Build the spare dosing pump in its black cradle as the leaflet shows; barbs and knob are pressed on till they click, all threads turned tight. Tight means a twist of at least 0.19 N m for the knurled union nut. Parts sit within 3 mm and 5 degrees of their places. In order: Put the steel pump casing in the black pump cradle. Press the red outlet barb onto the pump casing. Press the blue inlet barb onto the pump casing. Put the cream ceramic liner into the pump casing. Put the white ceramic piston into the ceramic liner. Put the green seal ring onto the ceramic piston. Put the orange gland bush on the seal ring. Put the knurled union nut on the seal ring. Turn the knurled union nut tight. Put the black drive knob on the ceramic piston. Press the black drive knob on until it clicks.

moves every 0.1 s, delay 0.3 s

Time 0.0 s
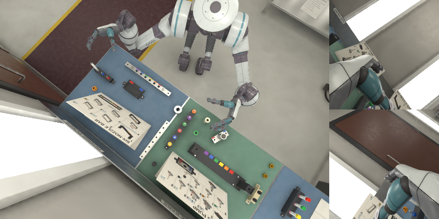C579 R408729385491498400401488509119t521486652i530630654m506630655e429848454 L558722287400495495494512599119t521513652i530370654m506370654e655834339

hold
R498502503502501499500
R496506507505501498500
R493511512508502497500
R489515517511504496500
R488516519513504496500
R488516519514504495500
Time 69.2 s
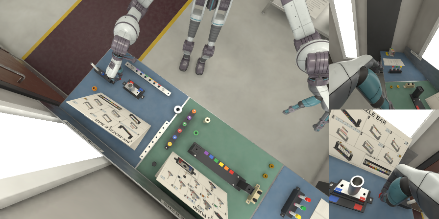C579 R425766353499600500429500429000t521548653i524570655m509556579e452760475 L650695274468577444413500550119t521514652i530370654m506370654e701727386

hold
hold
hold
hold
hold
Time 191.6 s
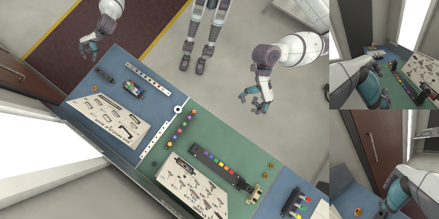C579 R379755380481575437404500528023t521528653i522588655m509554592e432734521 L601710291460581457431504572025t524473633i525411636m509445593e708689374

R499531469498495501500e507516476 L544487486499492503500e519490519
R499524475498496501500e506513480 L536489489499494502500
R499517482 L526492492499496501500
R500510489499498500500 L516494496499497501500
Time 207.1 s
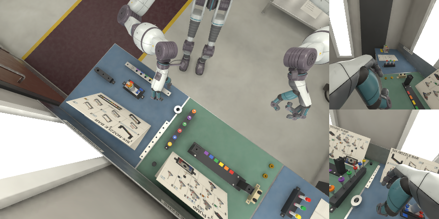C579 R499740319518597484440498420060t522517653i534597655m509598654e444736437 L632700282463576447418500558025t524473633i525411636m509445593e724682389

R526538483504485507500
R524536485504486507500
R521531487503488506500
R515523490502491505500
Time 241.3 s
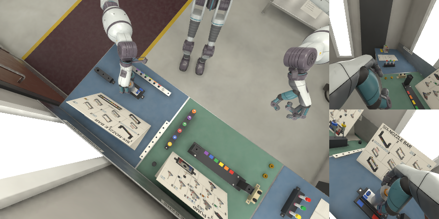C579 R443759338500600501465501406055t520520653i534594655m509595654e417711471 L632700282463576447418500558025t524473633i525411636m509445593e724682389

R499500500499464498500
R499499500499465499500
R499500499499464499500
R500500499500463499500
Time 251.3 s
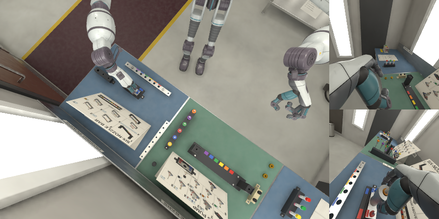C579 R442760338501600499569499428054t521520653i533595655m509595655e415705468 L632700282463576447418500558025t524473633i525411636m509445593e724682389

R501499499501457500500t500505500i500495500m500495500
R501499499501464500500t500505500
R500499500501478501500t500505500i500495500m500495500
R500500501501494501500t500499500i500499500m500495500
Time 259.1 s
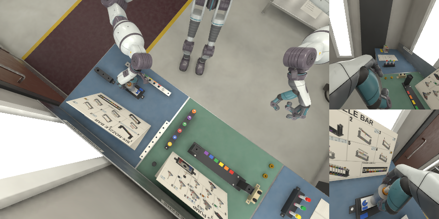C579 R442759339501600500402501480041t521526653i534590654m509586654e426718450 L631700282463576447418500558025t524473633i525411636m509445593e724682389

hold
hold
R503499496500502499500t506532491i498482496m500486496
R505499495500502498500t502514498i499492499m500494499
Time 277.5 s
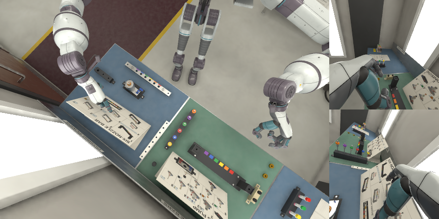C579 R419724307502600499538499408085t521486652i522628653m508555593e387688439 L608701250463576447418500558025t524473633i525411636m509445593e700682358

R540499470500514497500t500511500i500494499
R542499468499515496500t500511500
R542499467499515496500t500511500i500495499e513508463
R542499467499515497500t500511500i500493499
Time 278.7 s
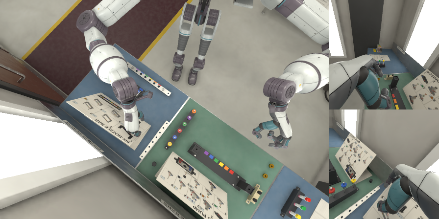C579 R469723269516599494478498402028t522526653i522594655m508554593e406699396 L608701250463576447418500558025t524473633i525411636m509445593e700682357

R528518463498517497500t500501500i500498500m501500500
R518529463498517497500t500507499i500493499m500500499
R505538467498516497500t499495501i499506501m500500501
R493543471498514497500e522517490
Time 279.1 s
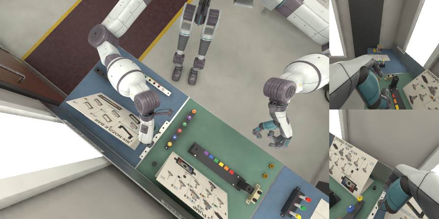C579 R486725254520597489455499411018t522531653i523584654m509554592e421702378 L608700250463576447418500558025t524473633i525411636m509445593e700682357

R485547475498512498500m500500501e516516495
R482546477497511499500e515517497
R481549478497511499500e516519497
R481546478497511498500e517517496
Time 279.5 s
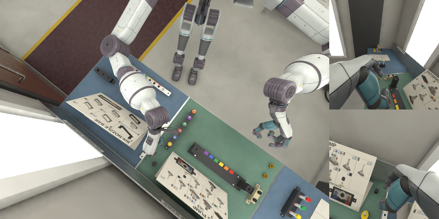C579 R487741240522596482437500423023t521528653i522588655m509554592e434708370 L608701250463576447418500558025t524473633i525411636m509445593e700682358

R482544480498510498500e518515495
R484539482498508499500e518512494
R488529487498506500500e514509495
R491521492499505500500
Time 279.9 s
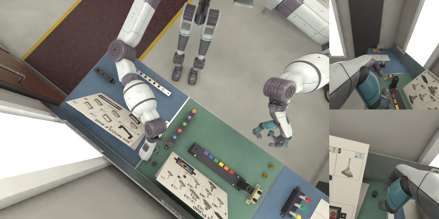C579 R480760230522595476425500434024t521527653i522589655m509554593e441715367 L608701250463576447418500558025t524473633i525411636m509445593e700682358

R494512496
hold
hold
hold
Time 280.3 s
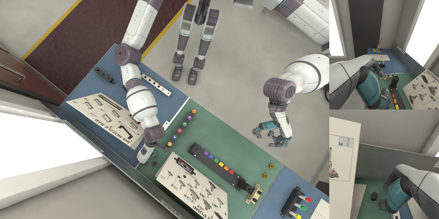C579 R475771224521594473420500440024t521527653i522589655m509554593e448719365 L608701250463576447418500558025t524473633i525411636m509445593e700682358

hold
R500501500
R500501499
R500501499
hold
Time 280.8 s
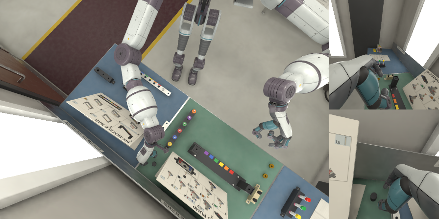C579 R475772224520594473420500440024t521527653i522589655m509554593e448719365 L608701250463576447418500558025t524473633i525411636m509445593e700682358

hold
R500507498
R501515496
R503521494
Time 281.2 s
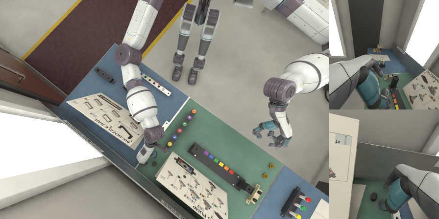C579 R475772224520594473420500440024t521527653i522589655m509554593e449719365 L608701250463576447418500558025t524473633i525411636m509445593e700682358

R504521492
R505517490
R508513489t500504500i500498500
R508509489t500507500i500495500
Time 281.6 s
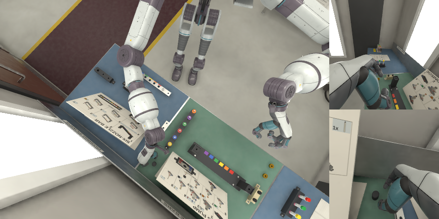C579 R476779222520594473420500440024t521527653i522589655m509554593e452721364 L608701250463576447418500558025t524473633i525411636m509445593e700682358

R507508491i500495500
R504504495t500505500i500495500
Rt500504500i501495500
Rt500504500i501495500
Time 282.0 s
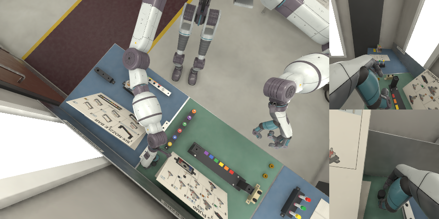C579 R479784217520594473420500440018t521532653i522586655m509554593e460721360 L608701250463576447418500558025t524473633i525411636m509445593e700682358

Rt500505500i501494500
Rt500503499i500496499
Rt501509497i501491497m500500497
Rt502514495i502486495m500499496
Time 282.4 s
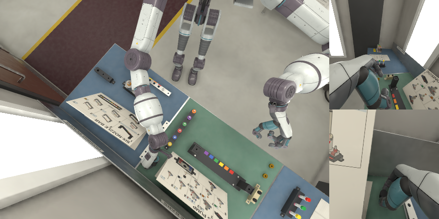C579 R479785217520594473420500440012t521536654i523581655m509554593e462721359 L608701250463576447418500558025t524473633i525411636m509445593e700682358

Rt502515496i502486496
Ri502486496m500500496
R499499499m500500496
Rm500500496
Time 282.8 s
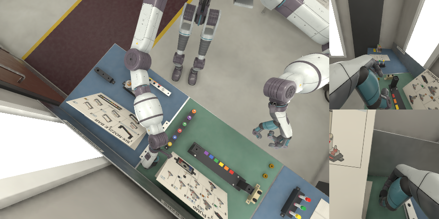C579 R479785217520594473420500440009t521537653i523580654m509554590e462721359 L608701250463576447418500558025t524473633i525411636m509445593e700682358

Rm500500496
hold
Rm500500496
R500494501
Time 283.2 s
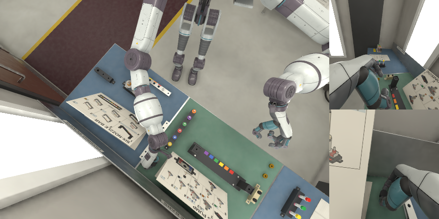C579 R479784216520594473420500440009t521537653i523580654m509554585e462721359 L608701250463576447418500558025t524473633i525411636m509445593e700682358

R499485502m500501497e490494501
R497473507500501500500e482492504
R495464515e474493509
R498459522500502500500e472493512
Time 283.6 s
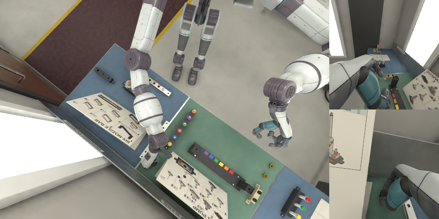C579 R479783217520594473420500440009t521537653i523580654m509554581e461721359 L608701250463576447418500558025t524473633i525411636m509445593e700682358

R505455525500504499500e475493511
R512454527501506499500e481492507
R515455528501507500500e486492504
R514454528501506500500e488491503
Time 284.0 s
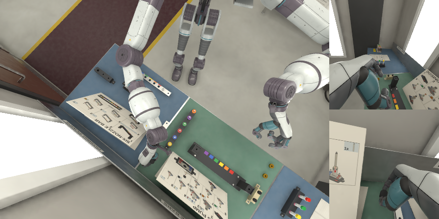C579 R478767223519594471418499443010t521537653i523580654m509555580e451718363 L608700250462576447419500558025t524473633i525411636m509445593e700682358

R513455529501506500500e490490502
R508459534502507500500e488491504
R504464540502507499500e484494508
R496472546501506499500e479498514
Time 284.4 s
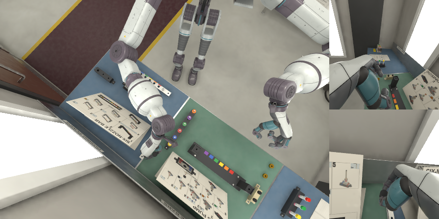C579 R483747235516594469413499451010t521537653i523580654m509555580e444715366 L608701250462576447418500558025t524473633i525411636m509445593e700682358

R489481549501506500500e475501521
R482490551502506500500e473504525
R478497550502505500500e472506530
R476503550502504500500e471507534
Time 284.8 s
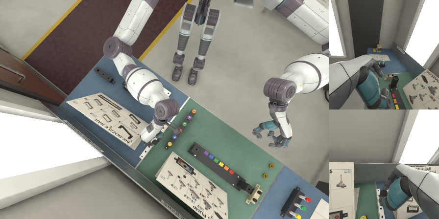C579 R483733253514593467408499460010t521537653i523580654m509555580e436713370 L608701250462576447419500558025t524473633i525411636m509445593e700682358

R475503549501504500500e471506536
R475505550501504500500e472505537
R475505550502505500500e473503538
R475504550502505500500e474501539
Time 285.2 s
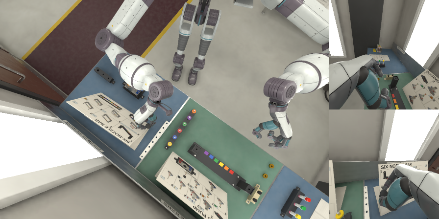C579 R474731275511594466406499467010t521537653i523580654m509555580e424715383 L608700250462576447419500558025t524473633i525411636m509445593e700682358

R475504550501504500500e475500542
R475505550501504499500e475499544
R475504550501504499500e476495545
R475505550501505500500e477492546
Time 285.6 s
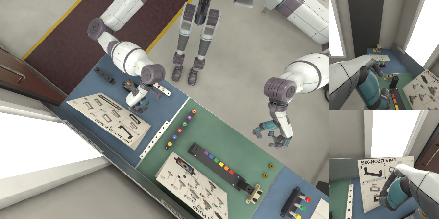C579 R463733296509594466404499473010t521537653i523580654m509555580e412716399 L608701250462576447419500558025t524473633i525411636m509445593e700682358

R475504550501505500500
R474504549502504500500
R474504550502504500500
R476504548501504500500e482475553
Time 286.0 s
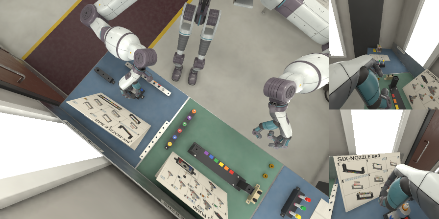C579 R452734317507593465402500479010t521537653i523580654m509555580e401715419 L608700250462576447419500558025t524473633i525411636m509445593e700682358

R478504544501504500500e484471550
R482502536501504500500
R487502526
R493501514
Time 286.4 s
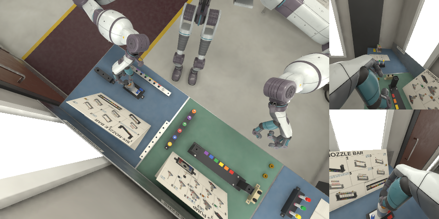C579 R441736338505594465401500485010t521537653i523580654m509555580e392707442 L608700250462576447419500558025t524473633i525411636m509445593e700682358

R496501506
hold
R500500500500501500500
hold
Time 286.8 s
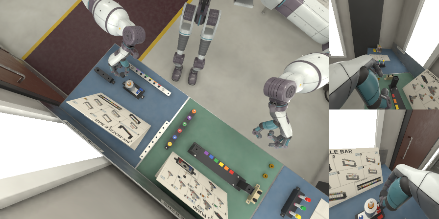C579 R436736348504594466401500488010t521537653i523580654m509555580e388698456 L608701250462576447418500558025t524473633i525411636m509445593e700682358

hold
hold
R505501493
R510502486
R513503481
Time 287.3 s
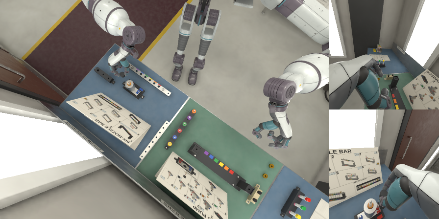C579 R436737348504594466401500489010t521537653i523580654m509555580e388697456 L608701250463576447418500558025t524473633i525411636m509445593e700682358

R513503481
R510505486
R506506493500500500500
R502504498
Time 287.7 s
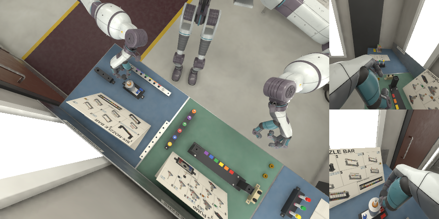C579 R439737343504594466401500489010t521537653i523580654m509555580e390703449 L608701250463576447418500558025t524473633i525411636m509445593e700682358

hold
R500500500
hold
hold
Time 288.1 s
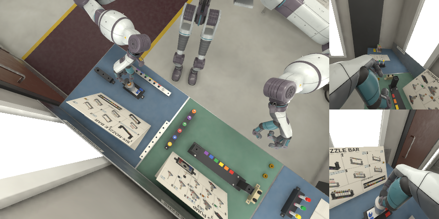C579 R443739339504594466401500489010t521537653i523580654m509555580e392708444 L608701250463576447418500558025t524473633i525411636m509445593e700682358

hold
R500501501
R500503501
R500505500
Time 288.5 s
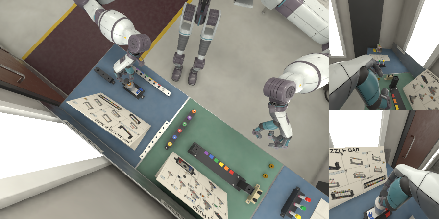C579 R443739339504594466401500489010t521537653i523580654m509555580e392708444 L608701250463576447418500558025t524473633i525411636m509445593e700682358

R500506499
R500506500
R500506500
R500506500
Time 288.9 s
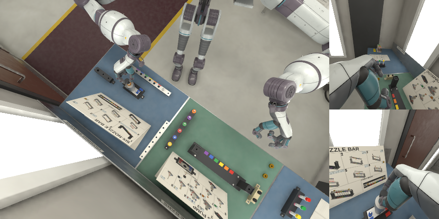C579 R443741339504594466401500489010t521537653i523580654m509555580e392709444 L608701250463576447418500558025t524473633i525411636m509445593e700682358

R500506500
R500505500
R500500500
hold
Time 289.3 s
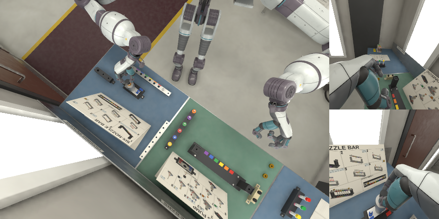C579 R443743339504594466401500489010t522537653i523580654m509555580e392709445 L608701250463576447418500558025t524473633i525411636m509445593e700682358

hold
hold
hold
hold
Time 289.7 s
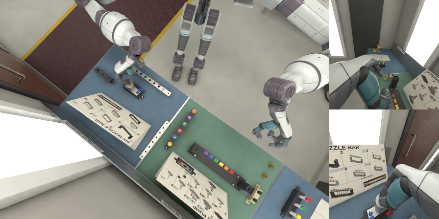C579 R443743339504594466401500489010t522537653i523579654m509555580e393710445 L608701250463576447418500558025t524473633i525411636m509445593e700682358

Rt501510498i501491498
R499500500t500502500i500498500
Rt500499500i500501500
hold
R500501500t500499500
Rt500499500i500501500
